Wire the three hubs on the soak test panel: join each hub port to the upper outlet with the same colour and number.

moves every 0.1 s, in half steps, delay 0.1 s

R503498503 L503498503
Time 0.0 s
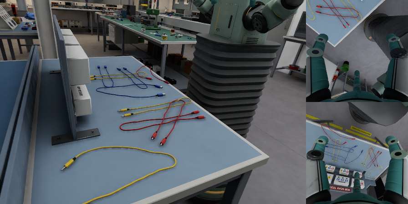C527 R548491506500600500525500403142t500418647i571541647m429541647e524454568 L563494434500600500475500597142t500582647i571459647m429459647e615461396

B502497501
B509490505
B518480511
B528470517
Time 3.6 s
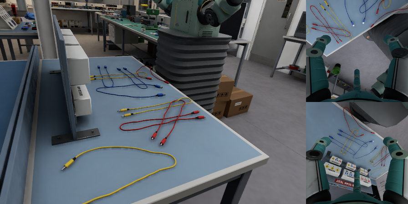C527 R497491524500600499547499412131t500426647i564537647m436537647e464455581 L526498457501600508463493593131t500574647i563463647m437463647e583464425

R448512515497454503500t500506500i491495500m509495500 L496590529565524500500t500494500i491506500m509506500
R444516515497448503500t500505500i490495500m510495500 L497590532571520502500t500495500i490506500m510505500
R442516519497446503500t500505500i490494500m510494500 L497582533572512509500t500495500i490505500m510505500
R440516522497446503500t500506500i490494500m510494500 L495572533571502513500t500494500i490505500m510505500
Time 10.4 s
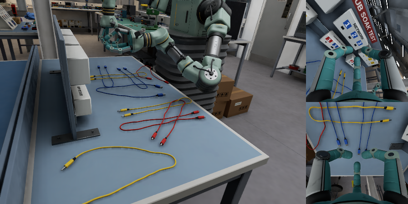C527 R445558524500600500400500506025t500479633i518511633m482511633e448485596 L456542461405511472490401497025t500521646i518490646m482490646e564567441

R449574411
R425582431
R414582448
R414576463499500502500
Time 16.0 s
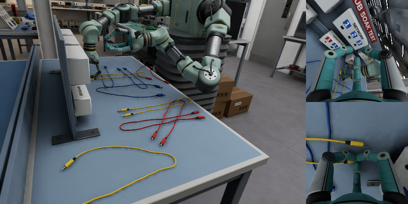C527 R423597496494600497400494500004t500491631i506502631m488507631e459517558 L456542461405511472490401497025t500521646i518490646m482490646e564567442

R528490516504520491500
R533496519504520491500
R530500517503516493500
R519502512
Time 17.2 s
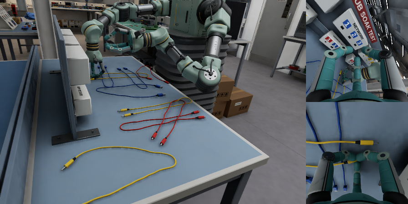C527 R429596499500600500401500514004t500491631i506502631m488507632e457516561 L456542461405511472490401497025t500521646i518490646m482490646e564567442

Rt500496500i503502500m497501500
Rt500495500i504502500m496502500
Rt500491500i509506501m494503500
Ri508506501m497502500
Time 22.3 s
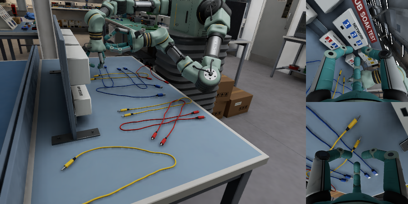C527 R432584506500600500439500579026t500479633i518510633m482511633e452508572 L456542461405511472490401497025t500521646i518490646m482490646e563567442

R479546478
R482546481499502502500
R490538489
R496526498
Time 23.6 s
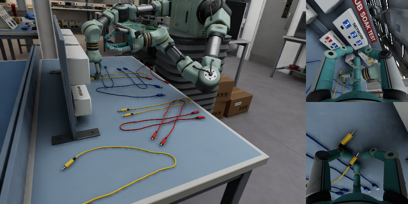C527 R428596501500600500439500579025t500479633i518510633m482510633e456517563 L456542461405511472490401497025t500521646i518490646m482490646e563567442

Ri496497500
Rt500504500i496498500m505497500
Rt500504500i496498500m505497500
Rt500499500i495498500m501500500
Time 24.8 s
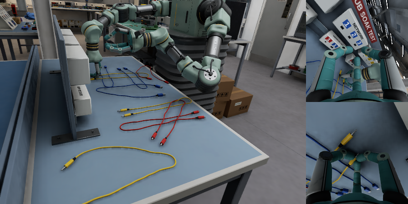C527 R428597501500600500439500579005t500486632i505504631m491506631e456517563 L456542461405511472490401497025t500521646i518490646m482490646e563567442

Ri493494495
Rm507494495
hold
R502492505i494494494m508494494
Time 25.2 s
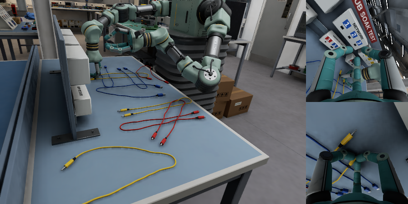C527 R428597501500600500439500579004t500486631i504504631m491506631e456517563 L456542461405511472490401497025t500521646i518490646m482490646e563567442

R505486504
R514468508
R527452514499504502500
R550432526498506506500
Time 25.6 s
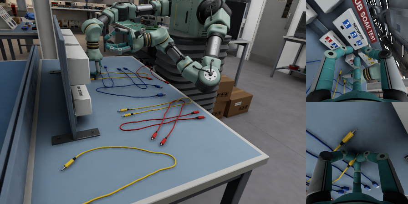C527 R429594502500600500439500580004t500486631i504503631m491506631e456516564 L456542461405511472490401497025t500521646i518490646m482490646e563567442

R567418536496510509500 L502496505
R580404543495512511500 L499496517
R574396545495514511500 L495496537
R544386545495516511500 L485498570
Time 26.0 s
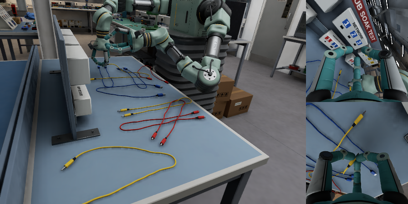C527 R440580507493600498444498583004t500486631i504503631m491506631e450505575 L456542462405511472490401497025t500521646i518490646m482490646e563568442

R504382541494518513500t500507496i495493494m508493493 L476500601499500502500
R463390534493516512500 L471500623
R441406527493514510500t500507497i496494496m506494494 L471500629e421548614
R435428520497510507500t500505498i498495498m504495496 L474498617e431538605
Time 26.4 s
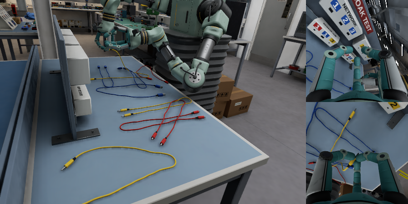C527 R440560513485599495453498588004t500486632i505503631m492506631e449490585 L452543479405510472491400497025t500521646i518490646m482490646e552574454

R442442512498508506500t500505497 L479498600e446526590
R459460509498506504500i498495497 L487498571499500502500e462514562
R474472504498504504500t500506497 L494498545e477508538
R490486502 L499498523e488502517
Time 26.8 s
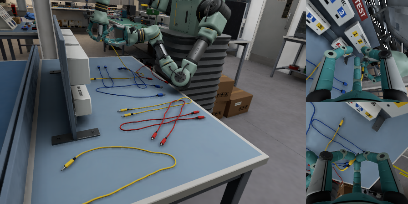C527 R430551516482598494458498591004t500486632i505503632m491506631e449484589 L448543495405509471491400498025t500521646i518490646m482490646e542580471

Le494502508
L498502510
L498502510501502498500
R498498504 L499502508
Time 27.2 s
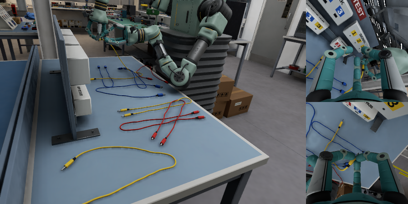C527 R429550515481598494458498591004t500486632i505503632m491506631e449483589 L448542496405508471492400498025t500521646i518490646m482490646e541580472

Ri499495498m504495495
hold
hold
hold
hold
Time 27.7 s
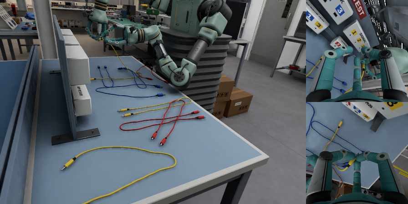C527 R429550516481598494458498591004t500486632i505503632m491506631e449484589 L448543497404509472491400498025t500521646i518490646m482490646e541580472

hold
R497500501
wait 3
L497498516
L497498527
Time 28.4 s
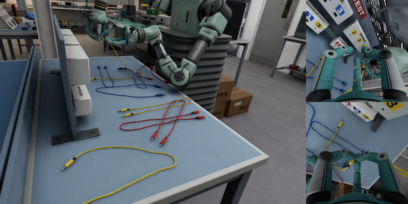C527 R429550515481598494458498591004t500486632i505503632m491506631e449484589 L448543497404509472491400498025t500521646i518490646m482490646e541580472

L495498548503502499500
L498500504500500500500
L497500503
hold
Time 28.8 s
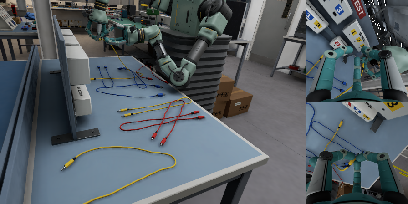C527 R429550515481598494458498591004t500486632i505503632m491506631e449484588 L448542498404509472491400498025t500521646i518490646m482490646e540580473

Rt500507496i500495498m504494495
hold
hold
hold
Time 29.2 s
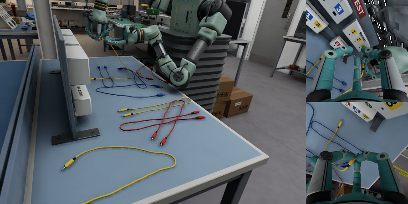C527 R428550516481598494458498591004t500486632i505503632m491506631e449484589 L447543498405509472491400499025t500521646i518490646m482490646e540580473

Le492484479
Le478462449
Le467438425
Le460426420
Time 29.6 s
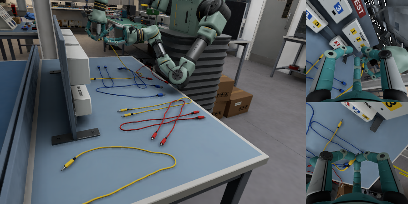C527 R428550516481598494458498591004t500486632i505503632m491506631e449484589 L447543498404509472491400498025t500521646i518490646m482490646e539578470

Le460418426
Le459414432
Le458410441
Le458408447
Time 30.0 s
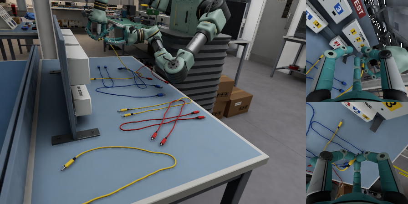C527 R428550516481598494458498591004t500486632i505503632m491506631e449483589 L447542498404508472492400498025t500521646i518490646m482490646e532565457

Le458406456
Le457404464
Le458402471
Le457400479
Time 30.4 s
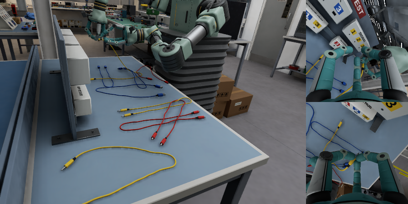C527 R428550516481598494458498591004t500486632i505503632m491506631e449483589 L447542498404508472492400498025t500521646i518490646m482490646e525549449

Le458398486
Le466414494
hold
hold
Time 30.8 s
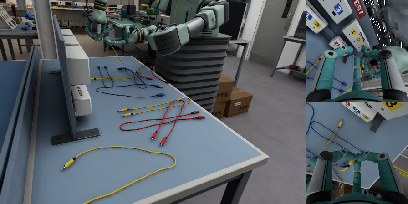C527 R428550516481598494458498591004t500486632i505503632m491506631e450483589 L447542498404508472492400498025t500521646i518490646m482490646e518533447

hold
hold
L503498514501502498500
L500498530
L497498553502504496500
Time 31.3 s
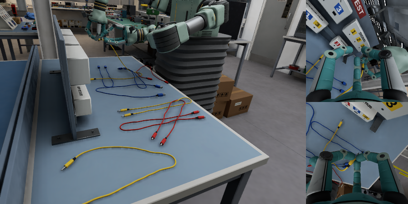C527 R428550516481598494458498591004t500486632i505503632m491506631e449483589 L447542498404509472491400498025t500521646i518490646m482490646e517531447

L493498567502506496500e464508548
L493498577501508494500
L491502577501508494500
L486512564502508494500
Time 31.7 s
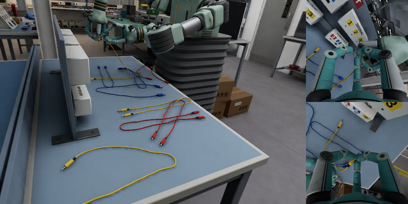C527 R428550516481598494458498591004t500486632i505503632m491506631e449483589 L446543508404512475489401498025t500521646i518490646m482490646e511533454

L479524543502506494500
L473528521502506496500
L469524506
L468514497
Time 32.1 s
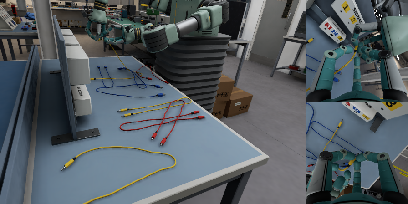C527 R428550516481598494458498591004t500486632i505503632m491506631e449483589 L442547518403515479485401497025t500521646i518490646m482490646e507534461

L472506494
L480498496
L488498497
hold
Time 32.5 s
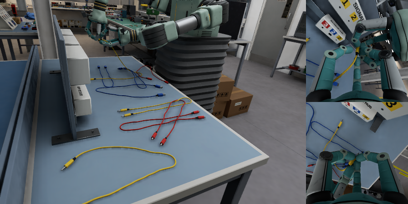C527 R428550516481598494458498591004t500486632i505503632m491506631e449483589 L436549517403515480485401497025t500521646i518490646m482490646e506531461

hold
L502496501
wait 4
R505496498 L505498498
R507496499
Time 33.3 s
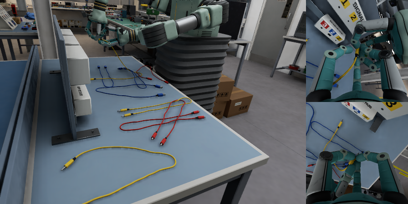C527 R428550516481598494458498591004t500486632i505503632m491506631e449483589 L435549517403516480485401497025t500521646i518490646m482490646e506530461

hold
hold
hold
R502498501 Lt500498500i498501500m501501500
Lt500495500i496502500m504502500
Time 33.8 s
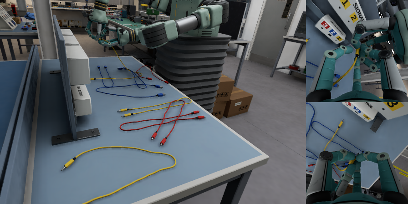C527 R429550515481598494458498591004t500486632i505503632m491506631e450483589 L436549516403516480485401497025t500521646i518490646m482490646e506530460

hold
Lt500495500i496502500m504502500
Lt500495500i496502500m504502500
Lt500495500i496502500m504502500
